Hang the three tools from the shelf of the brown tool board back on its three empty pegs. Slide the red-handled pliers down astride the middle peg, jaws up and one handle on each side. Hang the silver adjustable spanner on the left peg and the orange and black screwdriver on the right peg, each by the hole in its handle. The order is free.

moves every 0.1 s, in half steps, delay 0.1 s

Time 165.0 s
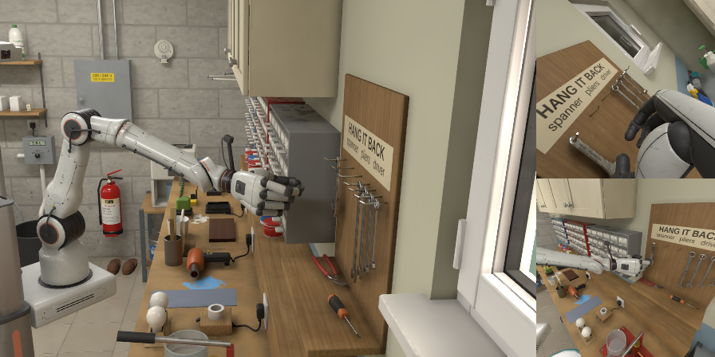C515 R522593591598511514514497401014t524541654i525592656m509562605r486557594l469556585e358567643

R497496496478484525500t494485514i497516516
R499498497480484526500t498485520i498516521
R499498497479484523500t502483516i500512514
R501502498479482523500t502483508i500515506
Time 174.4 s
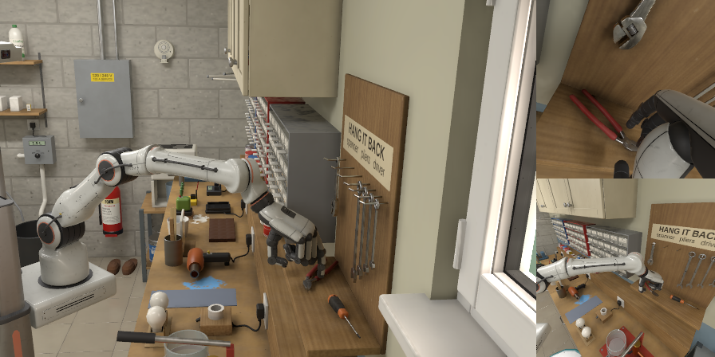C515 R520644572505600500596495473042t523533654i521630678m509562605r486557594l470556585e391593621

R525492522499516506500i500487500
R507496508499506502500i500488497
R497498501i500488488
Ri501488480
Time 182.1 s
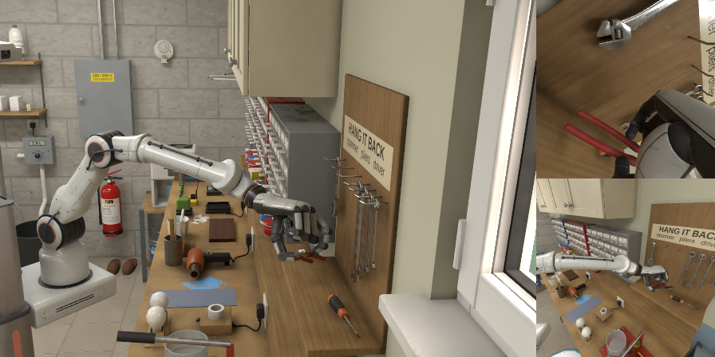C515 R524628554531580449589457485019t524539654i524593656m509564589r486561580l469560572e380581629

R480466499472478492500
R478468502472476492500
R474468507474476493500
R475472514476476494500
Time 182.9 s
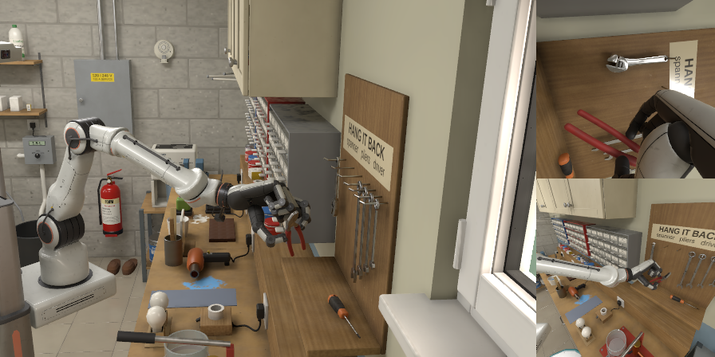C515 R516613555560549437579451538019t525539654i524593656m509564589r486561580l469560572e364572631

R480468517476474494500
R484464514477474492500
R489460512475474492500
R494458511475474492500
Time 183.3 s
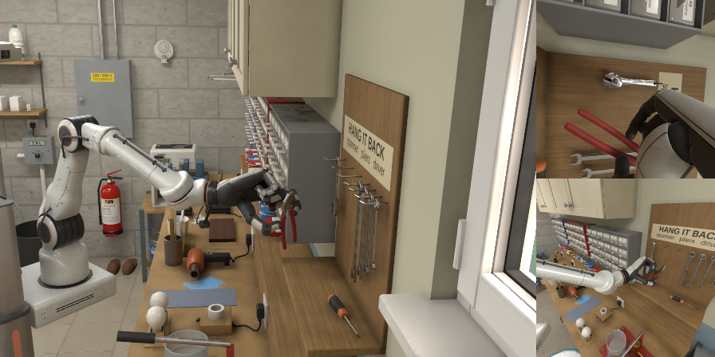C515 R512604559575533442566457561019t525539654i524593656m509564589r486561580l469560572e360570631

R502452510473476491500
R507448508474476489500
R515446510474476489500
R522446509474476489500
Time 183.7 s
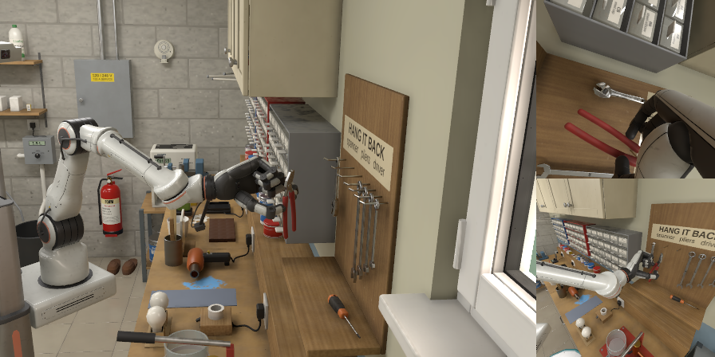C515 R514594562586517453550468580019t525539654i524593656m509564589r486561580l469560572e361571627

R531444509474476489500
R535446511472476488500
R536448517472476490500
R537454519472478490500
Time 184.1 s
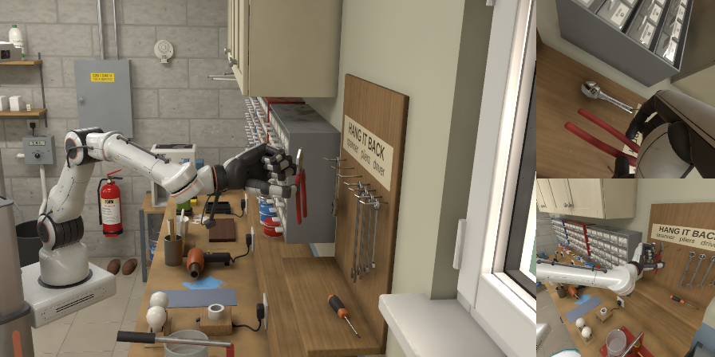C515 R521582565594501467533483593019t525539654i524593656m509564589r486561580l469560572e368577621

R537458524472478490500
R535472523476480490500
R535484516488490494500
R529494508
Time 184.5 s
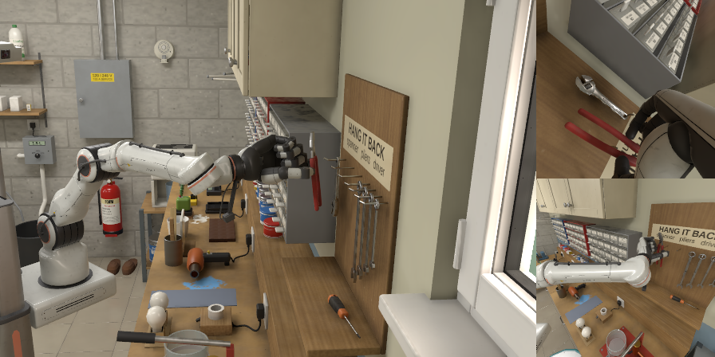C515 R530574570598491482518500598019t525539654i524593656m509564589r486561580l469560572e379587613

R513496505
hold
hold
Rt499510497
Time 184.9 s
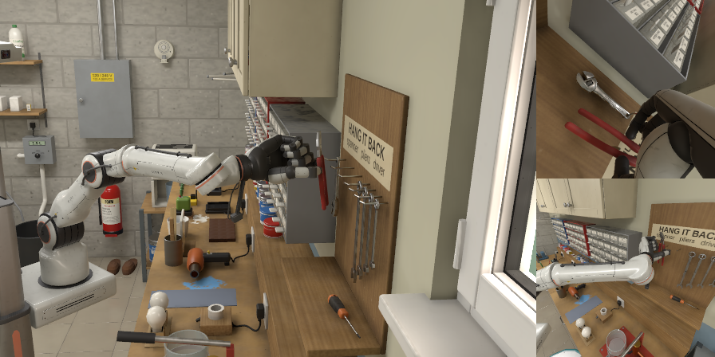C515 R533574571598490482518500598019t525539654i524593656m509564589r486561580l469560572e382591611

R503498504
R512496504503500504500
R521496504504502505500
R525498504
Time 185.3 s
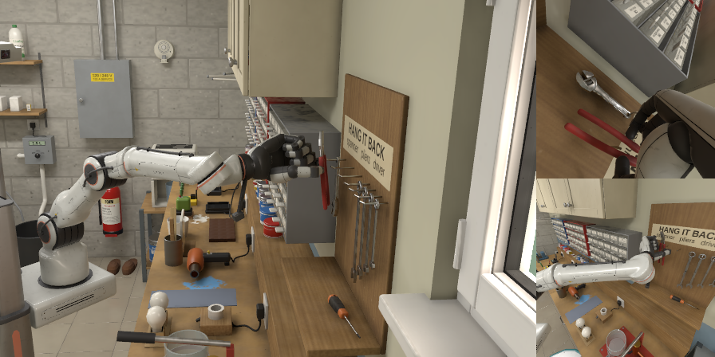C515 R535573571598492482518499598019t524539654i524593656m509564589r486561580l469560572e384592611

R524504506
R522506505500500500500
R521510504
R518516505
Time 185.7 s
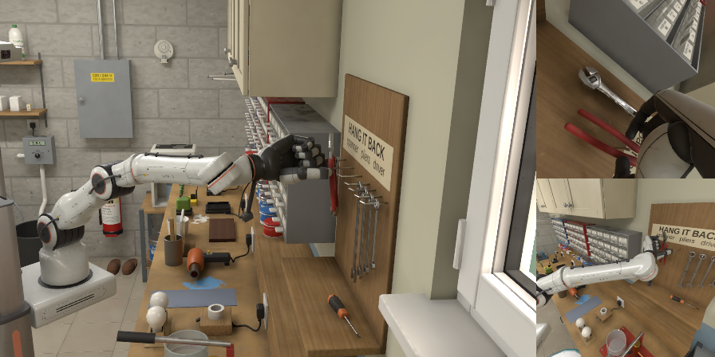C515 R541575572598493482518499598019t524539654i524593656m509564589r486561580l469560572e389598609

R516522504
R512522504
R508520502
R503508504
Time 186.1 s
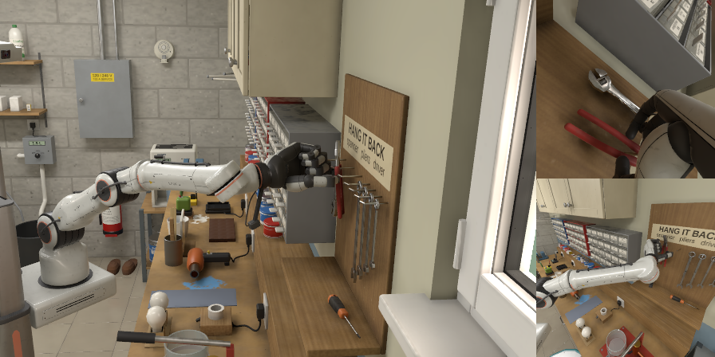C515 R545580572598493482518499598019t524539654i524593656m509564589r486561580l469560572e392603608

hold
hold
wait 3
R497502501
R497506501t500509497i502491496
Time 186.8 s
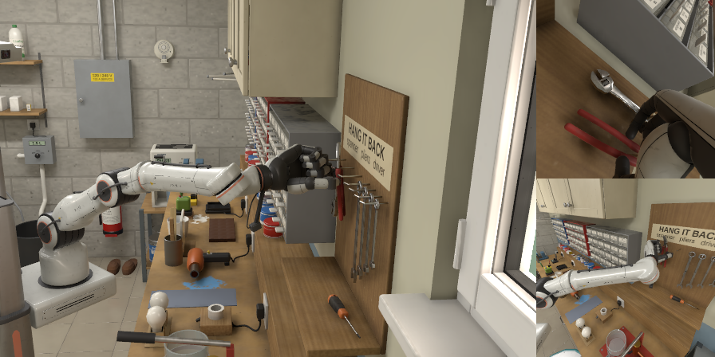C515 R545581572598493482518499598019t524539654i524593656m509564589r486561580l469560572e392603608

R497510501t500508498
R498508504
R498508504499500502500i501491497
R498508504
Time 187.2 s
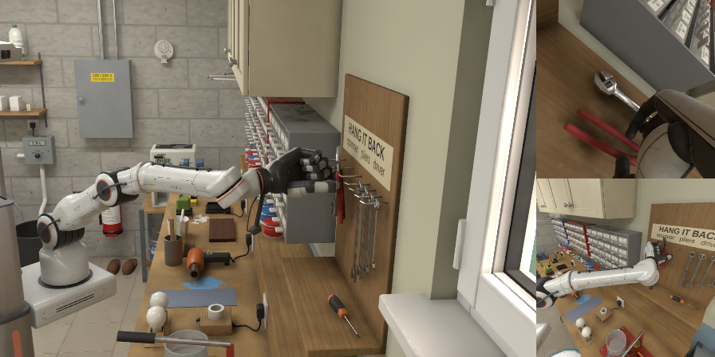C515 R545583572598493482518499598019t524539654i525593656m509564589r486561580l469560572e392603609

R499510502
R496498503
hold
hold
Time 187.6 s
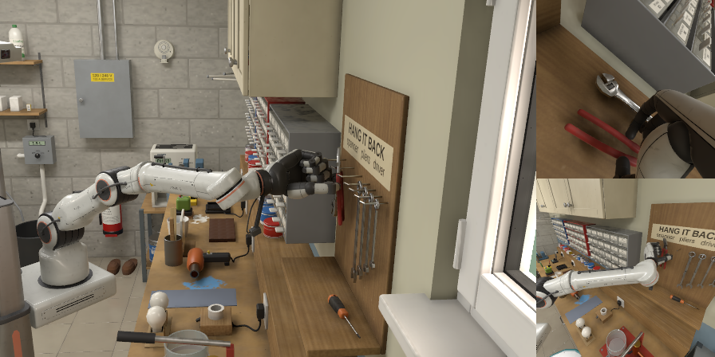C515 R545584572598493482518499598019t523539655i524593657m509564589r486561580l469560572e392602609

hold
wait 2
R499498502t501507498i502492497
Rt500503499i500496499
R496498503t500499500i499500500
